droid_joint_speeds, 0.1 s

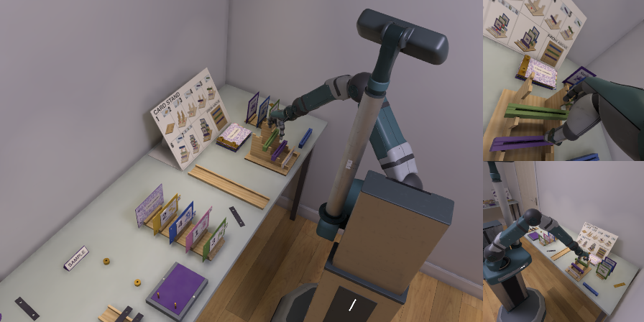R joints -58 45 95 4 0, 385 550 133, 0 0 -100, 53 85 0, 49, tips 16 3 125, 15 90 125, 7 44 75. Torso joints 686. Base. Camera -969 124 1279, 66 28 -69, 45 -89 7

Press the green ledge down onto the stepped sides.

[-0.03, -0.12, 0.05, 0.07, -0.01, 0.49, 0.000, 0.000, 0.000, 0.000, 0.000, 0.000, 0.000, 0.000, 0.000, 0.000, 0.000, 0.000, 0.00]
